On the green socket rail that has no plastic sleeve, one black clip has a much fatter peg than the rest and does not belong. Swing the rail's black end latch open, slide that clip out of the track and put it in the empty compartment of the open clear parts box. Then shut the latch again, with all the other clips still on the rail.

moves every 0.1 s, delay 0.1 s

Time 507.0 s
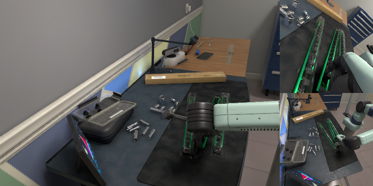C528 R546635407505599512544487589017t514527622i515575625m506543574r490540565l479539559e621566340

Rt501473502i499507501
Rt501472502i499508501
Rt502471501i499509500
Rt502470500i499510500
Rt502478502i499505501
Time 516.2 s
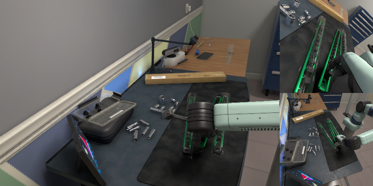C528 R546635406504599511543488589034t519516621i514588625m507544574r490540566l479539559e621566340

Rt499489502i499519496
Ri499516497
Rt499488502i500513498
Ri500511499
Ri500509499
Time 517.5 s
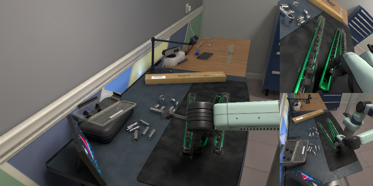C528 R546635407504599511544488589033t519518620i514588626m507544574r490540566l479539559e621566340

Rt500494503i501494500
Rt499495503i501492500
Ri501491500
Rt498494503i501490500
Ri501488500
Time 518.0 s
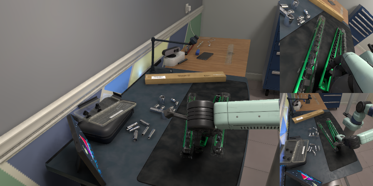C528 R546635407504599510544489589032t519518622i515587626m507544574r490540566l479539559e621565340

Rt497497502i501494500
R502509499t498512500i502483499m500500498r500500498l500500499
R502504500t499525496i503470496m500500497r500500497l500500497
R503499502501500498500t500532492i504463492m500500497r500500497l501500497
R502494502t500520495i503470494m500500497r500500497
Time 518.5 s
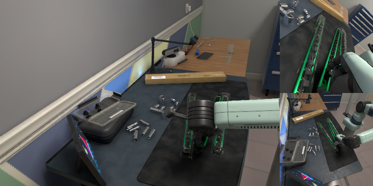C528 R547635407504599510544489589006t516536620i517570624m507544572r490540563l479539557e621565340

R503489503t501512498i501482495m500500497r500500497l501501498
R504486505501499499500t499503501i499496500m500500497r500500497l501501498
R503489504t498496503i498505502m500500497r500500497l500500498
R501493502t498489503i498511502m500500497r500500497l500500498
Rm500500499r500502499l500500499
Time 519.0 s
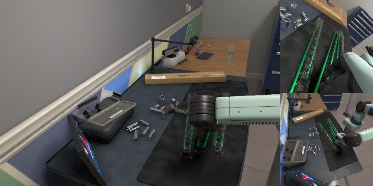C528 R548631409505599511543488589006t515535623i516567625m507544567r490540559l479540554e622563340

R500499500t500485502i500507501m500500504r500500504l500499503
Rt500484500i500508500m500500506
Rt500487500m500500506
Rm500500504r500500502l500500502
Rr500500502
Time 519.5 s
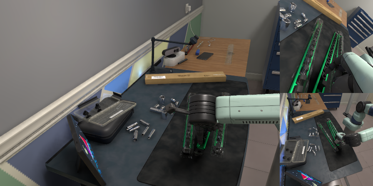C528 R548631409505599511543488589031t515515624i515579625m507544573r490540563l479539557e622563340

R499500498l500500502
R498500495r500500502
R497501491l500500502
R496503490
R496506491
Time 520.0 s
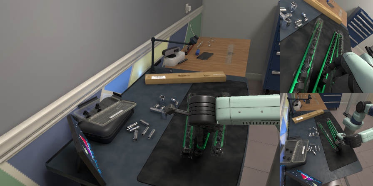C528 R547631406505599511543488589033t515514624i515579625m507544574r491540566l478539560e622563340

R497509495501501500500
R499511497501501499500
R500511499
R500508500501500499500e499510499
hold
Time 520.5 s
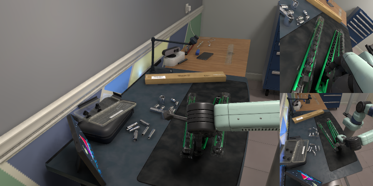C528 R546634405506599512544487589032t514514624i515579625m507544574r491540566l478539560e621565340

hold
Rt501500501
hold
Rt502500501
R501506500
R501508500503501498500
R501510500504502497500t502499500
R501512500505502497500
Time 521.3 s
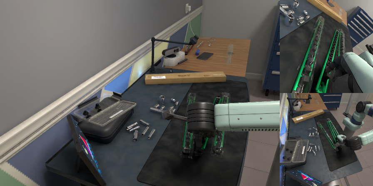C528 R546634405506599513544486589032t514515624i515580625m507544574r490540566l478539560e621567340

R501514500505501497500
R502514501504501497500t503499501
R502514501i500499500
Rt503498502
hold
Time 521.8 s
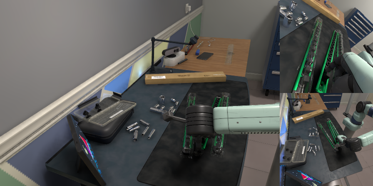C528 R546634405506599515545484588031t514516624i515580625m507544574r490540566l478539560e621567340

Rt504497502i500498501
hold
R502515502502500498500t502503501i500499500
R502515502501500498500t501503500i500500499
R502516502500500499500t501503500
R502515502500500499500t501504500
R503515502500500499500
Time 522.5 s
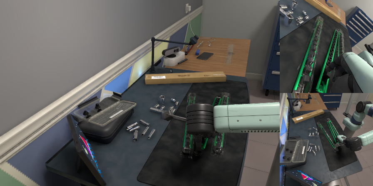C528 R546634405505599512545487588031t513516624i515581625m507544574r491540566l478539560e621566340

R503515503500500499500t502500501
R503515503500500499500t502509500i501489500m500500499r500500499l501500499
Rt503523496i502476496m500500497r500500497l501500497
Rt505536490i505464490
Rt505534489i505464488m500500497r500500497l501500497
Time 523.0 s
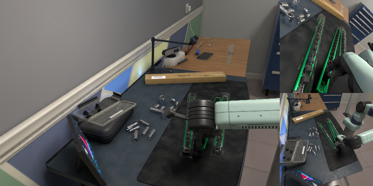C528 R547635406503600509545490589016t514528622i515575625m507544572r491540564l479539558e621565340

Rt502512496i503476493m500500497r500500497l501500497
Rt500495503i500490498m500500497
R499510496498500500500t499487505i499498501m500500497r499500497l500500498
R500509496493499503500t499483505i499503501m500500497r499500497l500500498
R500508496488499505500t500483505i499505502m500500497l500500498
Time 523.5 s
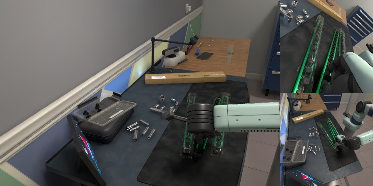C528 R547636406505599512545487589002t515538620i517567623m507544567r490540560l479539554e621566340

R501507497484499508500t501480504i499511502m500500497r500501498l500501498
R501508497483500508500t501486503i499508502m500501500r500502500l500501500
R501508498482500509500t501497500i499502501m500500502r500502502l500501502
R501509498482500509500m500500503
R501510498481500509500m500499503r500500502l500500502
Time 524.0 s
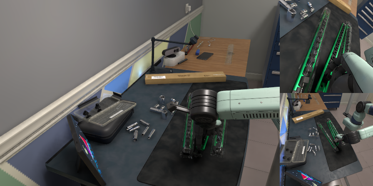C528 R546634405496600493544508589022t515521624i516572623m507544566r490541559l478540554e622555343

R501510496482500509500t500501500r500499502
R501511495485500507500m500500502l501499502
Rt500501500r500500502
Rt500502500i501498501r500500501
Rt500503500i501496501
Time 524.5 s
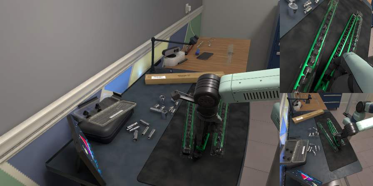C528 R546633405488597477542526587020t516523623i515573624m507544570r490541562l479539556e622547346

Rt500504499i501495500r500500499l500500499
Rt500504499i501494499m500500499
Rt500504499i501494499l500501499
Rt500504499i501493499
Rt500504499i501492499m500500499r500501499
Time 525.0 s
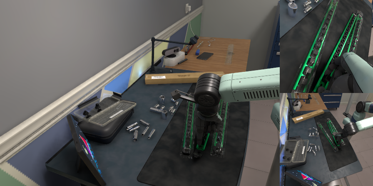C528 R546633406488597477542526587014t516529622i515571624m507544569r490541561l479540555e622547346

Rt500504499i501491499l500500499
Rt500503499i501491499m500500499r500501499
Rt500503500i501490499m500500498r500500498l500500499
Rt501503499i502489498l500501499
Rt501504499i502489498m500501498r499500498l500501498
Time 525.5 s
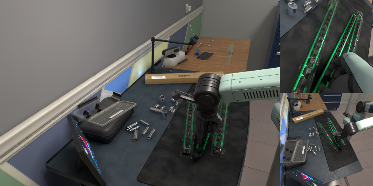C528 R546633406488597477542526587007t516534621i515569624m507544567r490542560l478540554e622547346

Rt501504499i502488498m500501498r499501498
Rt500499501i501492499m500501498l500500498
R499513492495500502500t500495502i501495500m500500498r500501498l500501498e498502500
R498513492493500503500t498486504i499504502m500499507r500498506l501498505
R498513493492500504500m500500508
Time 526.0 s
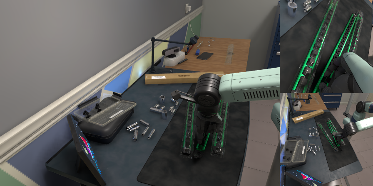C528 R546633406488596476542527587007t516534622i516567624m507545564r490542557l478542552e622547346

R498514493i499503502m500500506r500499505
Rm500499504r500500502
R500500500500500500500i500503502m499499503r500500502l500500502
Rr500500502
Ri500504502r500500502l500500502
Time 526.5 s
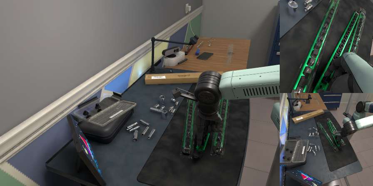C528 R546633405487596474542529586018t515523625i515570625m506543574r490540564l479539558e622546346

Ri500502501
hold
Rt501501500i500502501
R499501499500500500500t501499500i500504500
R499498499501500498500t500502500i500502500
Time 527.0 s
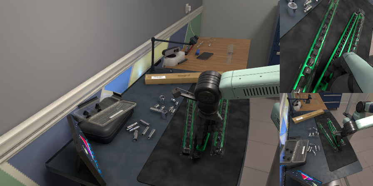C528 R546632406486596474542529586018t515524625i515570626m506543574r490540566l478539560e622545346

R499494498504500497500t500495500i500509500
R499488498508500495500t500499500i500505500
R503488504513500493500t500490500i500513499
R509492514517500491500
R515498524516500491500t500493500i500504499
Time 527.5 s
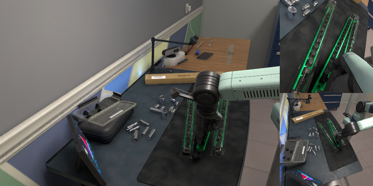C528 R546629406492598484544517588030t515518625i515581626m506543574r490540566l478539560e622550344

R518501530512500494500i500498500
R516502528i500497500
R512503522i500498500e498505499
R507503513
hold
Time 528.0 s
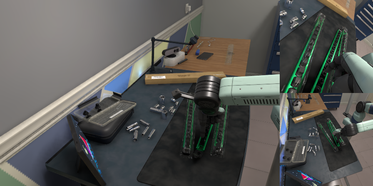C528 R552630417498600497544503590034t515513625i515581625m506543574r490540566l478539560e622554343

R501501502
hold
hold
R500503500501500499500
R501507500502500498500
R501510501
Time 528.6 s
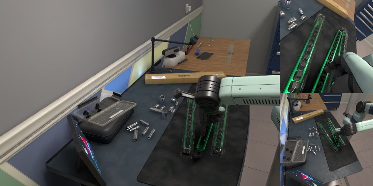C528 R553631418499600498544502590034t515513625i515581625m506543574r490540566l478539560e622555343

R501511501
R500510501
R500509500
R500509499
R501510499
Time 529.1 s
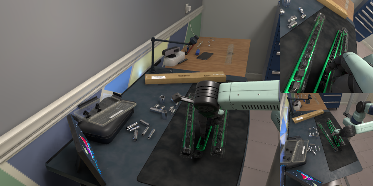C528 R553633419500600500544499590035t515512625i515580625m506543574r490540566l478539560e621557342

R501510499
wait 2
R500510498t500498499i501504501
R500511497t500495499i501507501
R499511496t500494499i501508501
R499511495t500492500i501509501
